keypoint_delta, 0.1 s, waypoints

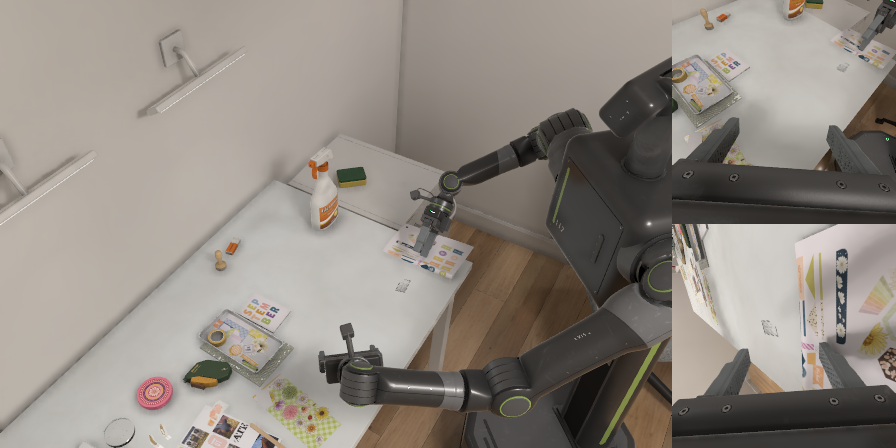R 214 1328 1253, -42 61 -67, 33 79 51, 78. L 0 1175 803, -10 64 76, 99 0 13, 100. Camera 1436, -1 70 72, 100 2 0

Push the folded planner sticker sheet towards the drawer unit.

R499502501499498498502505503 L500500499499501501499500500
